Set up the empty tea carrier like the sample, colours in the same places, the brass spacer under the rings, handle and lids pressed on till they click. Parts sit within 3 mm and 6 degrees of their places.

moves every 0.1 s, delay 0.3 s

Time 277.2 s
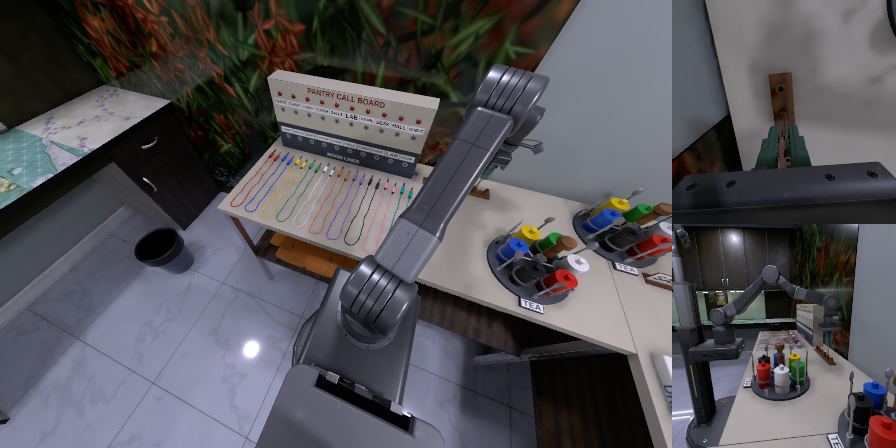C555 R640652411500600500465500406006e576553357

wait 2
R499489499
R499477499500499500500
R500464499500497500500
R502456497500496500500
R510454490500493500500
R519458482500490500500
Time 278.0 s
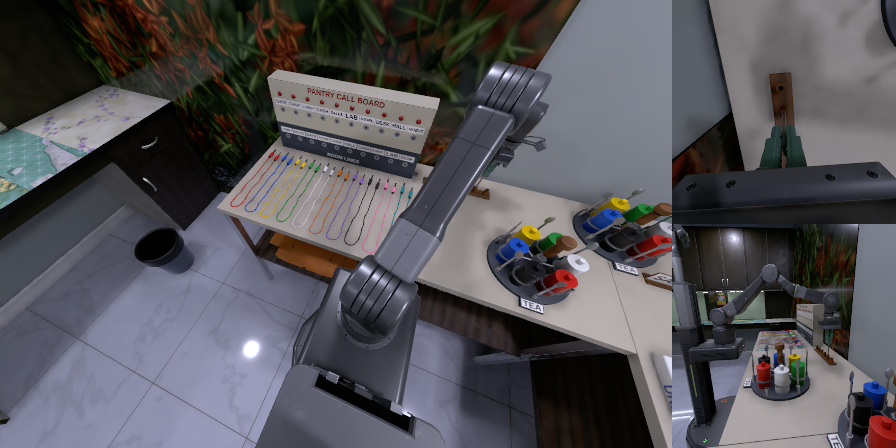C555 R640647411500600500465500406005e575551356

R528466476500489500500
R532474472500490500500
R531481467500490500500
R527485463500490500500
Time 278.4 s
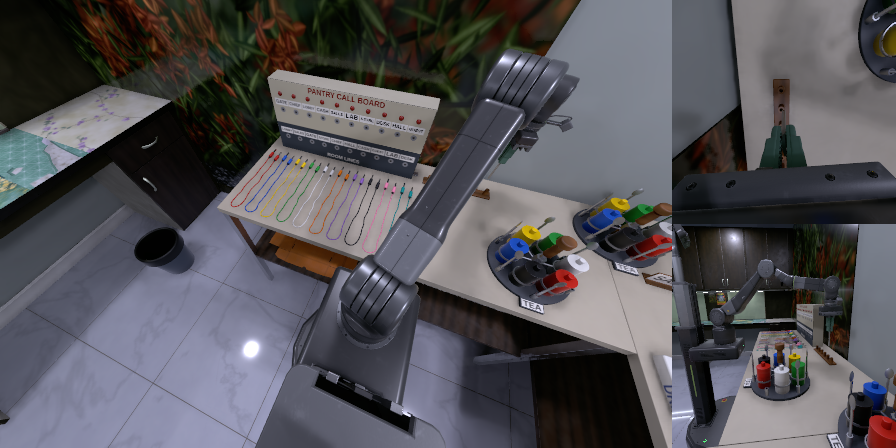C555 R645629407500600500475500403005e575546351

R523487457500489499500
R519489452499489499500
R515490449499489500500
R513492448500489500500
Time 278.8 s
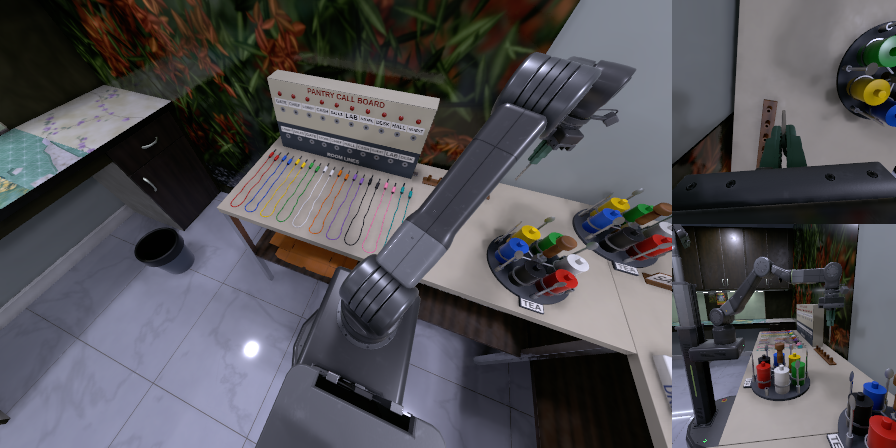C555 R658620394500600501491501400005e581545344

R511493447500488500500
R508494446500488500500
R507494446500489499500
R506494446499489499500
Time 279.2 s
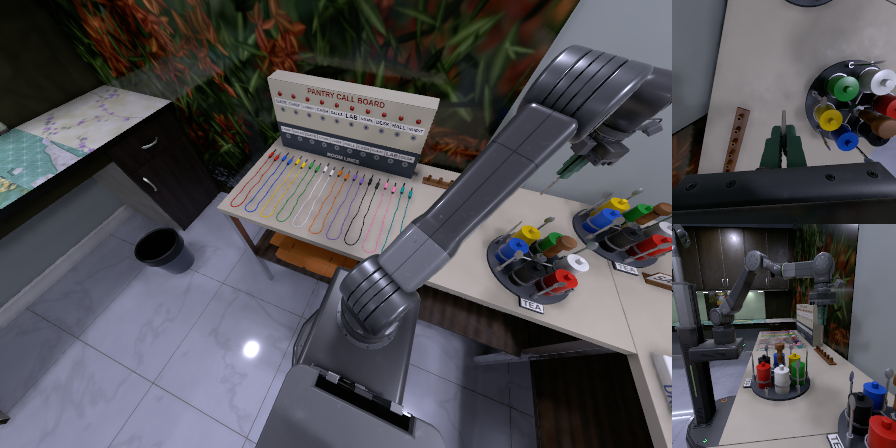C555 R665616375500600500506500400005e583539333

R505495446499489500500
R505496446500489500500
R504497447500489500500
R504500448499489500500
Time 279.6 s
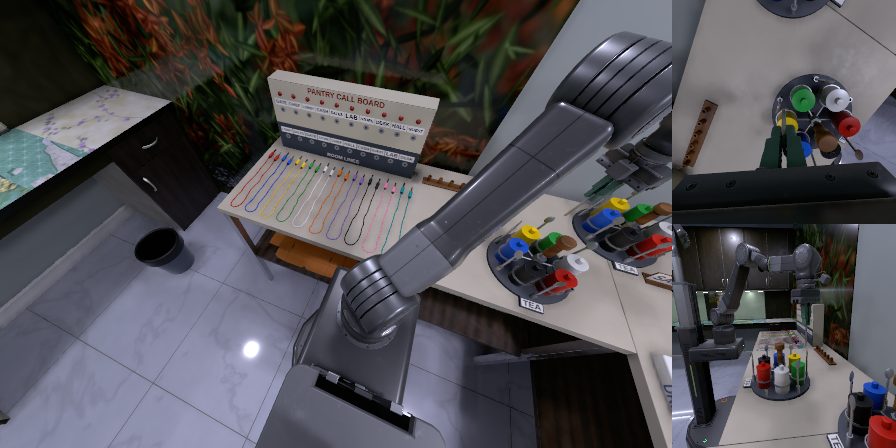C555 R670614349501600501525500403005e583533321

R504506452499490500500
R504513457500490500500
R502520465500491500500
R502527473500492499500
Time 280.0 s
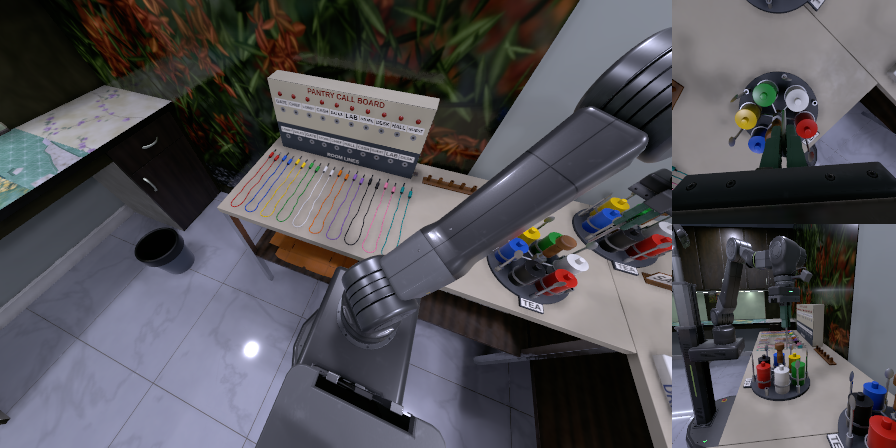C555 R672613326500600501541500409005e584529311

R501533481499492499500
R500536487499492500500
R499531494500493500500
R499521497500495500500
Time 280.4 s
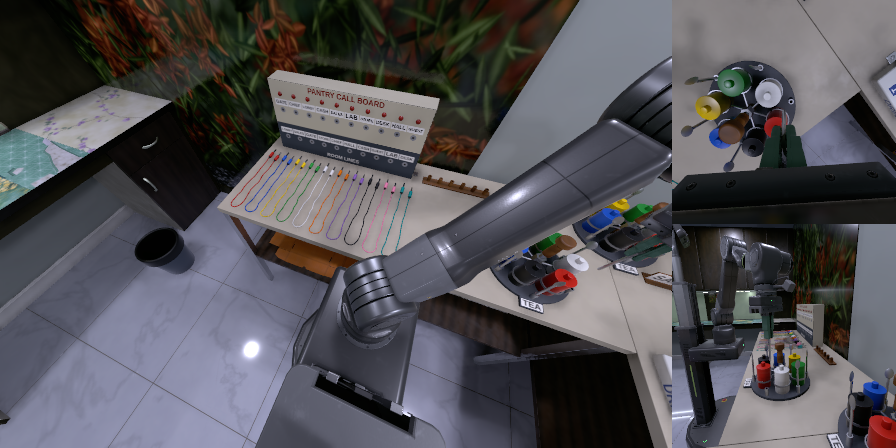C555 R674622310500600501553501415005e587530305

R499510499
hold
hold
hold
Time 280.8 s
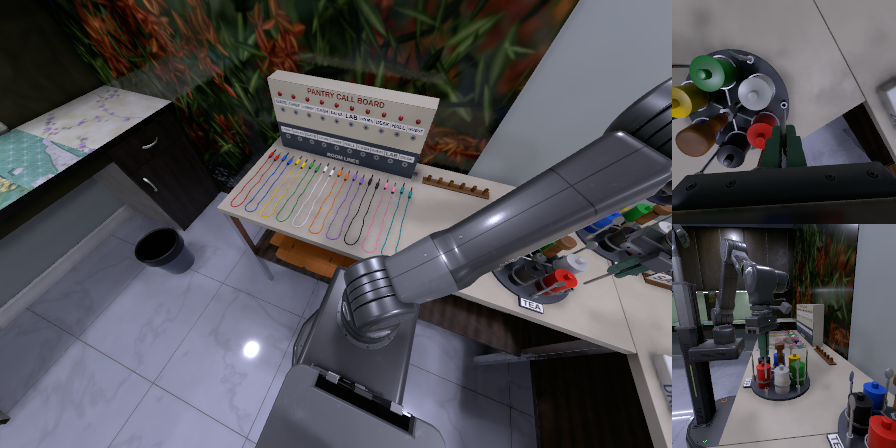C555 R674636307500600500562500421005e592534304

R499508500
R499517500
R499519500
R498514500
R499510500
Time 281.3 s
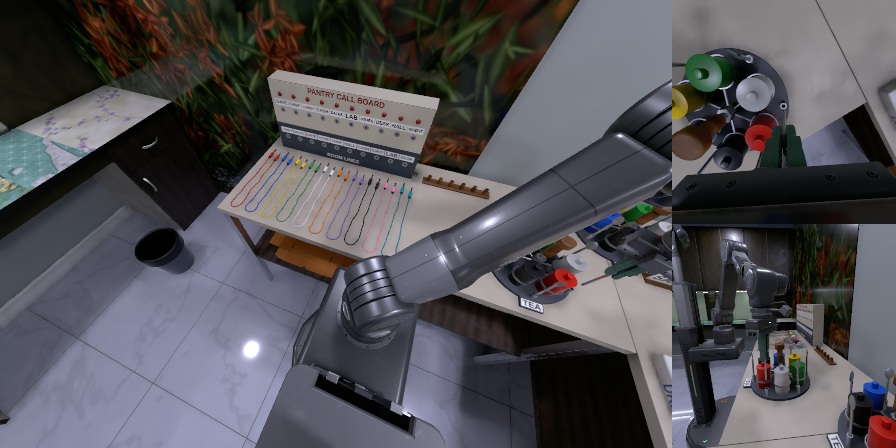C555 R674638307500600500562500422005e593535304

R499508500
R499508500
R499509500
R499510499
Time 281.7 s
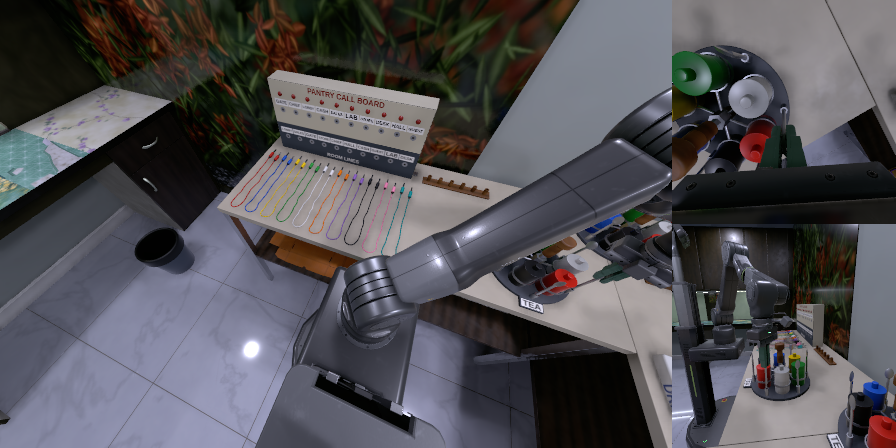C555 R674645307500600500562500422005e595538305

R498510499
R498506500
R499501500
hold
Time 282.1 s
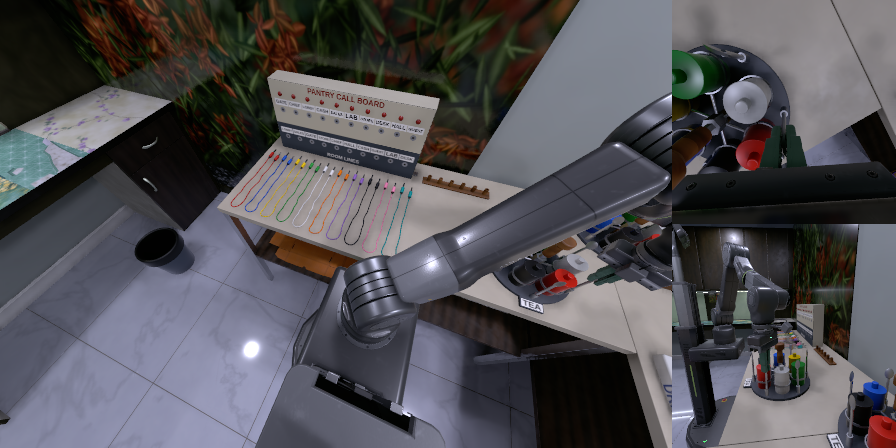C555 R674649307500600500562500422005e597539305

hold
R499500500
R499501500500499500516
hold
hold
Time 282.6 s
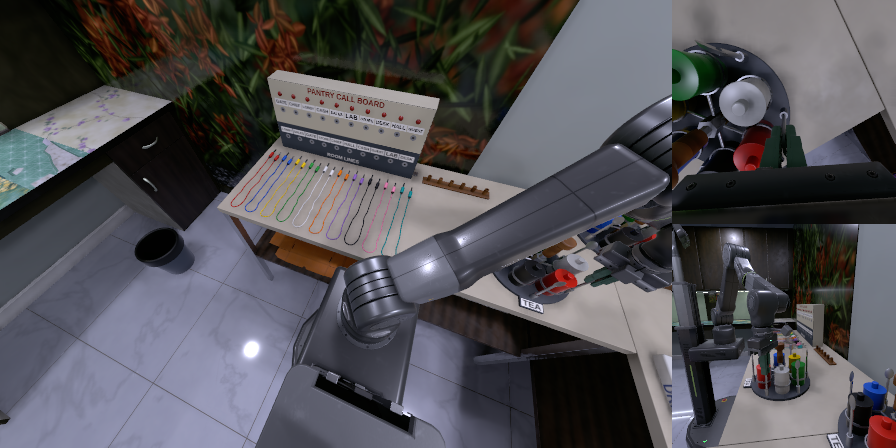C555 R674651307500600500562500422005e597540306

hold
hold
hold
hold
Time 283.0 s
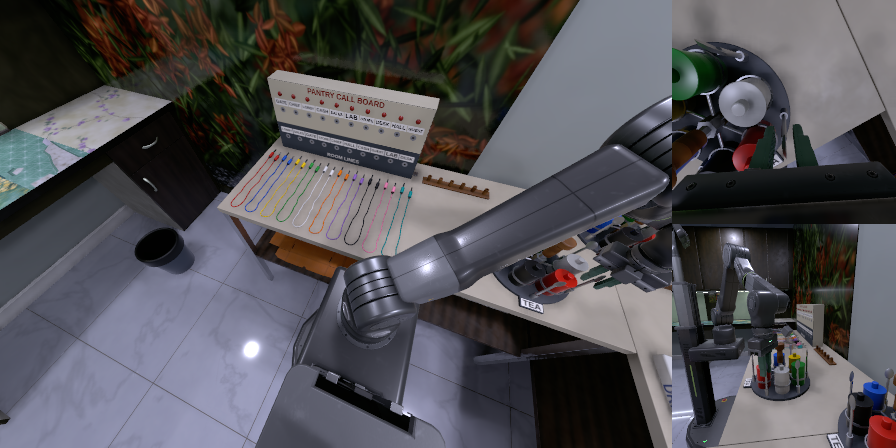C555 R674651307500600500563500422021e597540306

hold
hold
R499498500
R498490500
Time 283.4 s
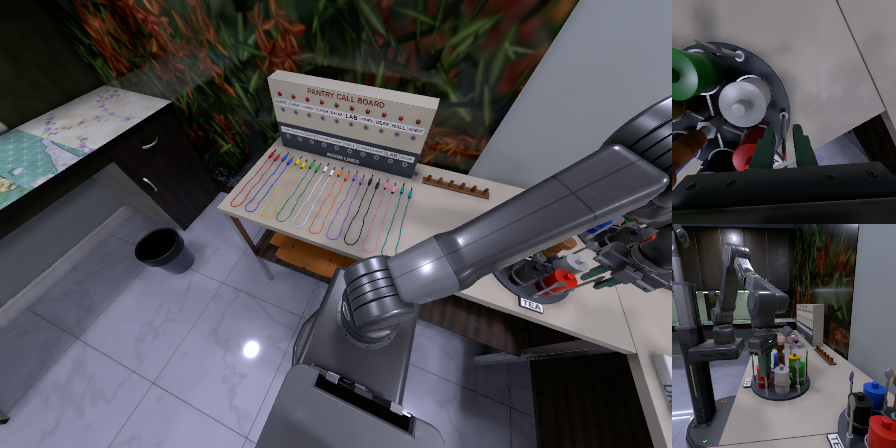C555 R674651307500600500563500422021e597540306

R498479500
R499466499
R499457500
R495457505
